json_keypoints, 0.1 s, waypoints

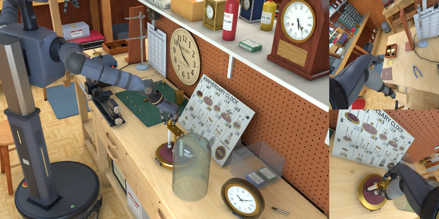R 85 -765 177, 0 0 -100, 54 -84 0, 16, tips 14 25 124, 15 68 126, 6 44 66, -10 41 58, -22 41 54. L 540 175 456, 0 0 -100, -100 0 0, 96, tips 15 12 123, 21 -106 124, 4 -106 125, -13 -107 122, -28 -104 102. Base. Camera -1114 -1381 1111, 74 40 -54, 48 -88 0
{"right": {"points": [84.7, -764.9, 297.3, 75.1, -749.7, 177.3, 95.0, -780.4, 177.4], "thumb": [14.5, 24.6, 124.4], "index": [15.3, 68.2, 125.8], "middle": [6.4, 43.9, 66.5], "ring": [-9.5, 41.5, 58.3], "little": [-22.1, 40.7, 53.5]}, "left": {"points": [540.5, 175.5, 576.3, 482.4, 175.4, 456.4, 598.4, 175.4, 456.3], "thumb": [15.1, 12.0, 123.1], "index": [21.1, -105.6, 124.2], "middle": [4.0, -106.2, 125.3], "ring": [-12.5, -106.9, 121.5], "little": [-28.1, -104.4, 102.2]}, "base": [0.0, 0.0, 0.000]}

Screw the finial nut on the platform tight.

{"right": {"points": [84.8, -764.4, 297.4, 70.2, -753.4, 177.4, 98.4, -776.8, 177.4], "thumb": [14.7, 25.0, 124.4], "index": [15.0, 68.4, 125.7], "middle": [6.5, 43.3, 73.9], "ring": [-9.5, 40.8, 63.6], "little": [-21.0, 39.3, 57.5]}, "left": {"points": [540.6, 175.6, 576.3, 482.6, 175.5, 456.3, 598.6, 175.5, 456.3]}}
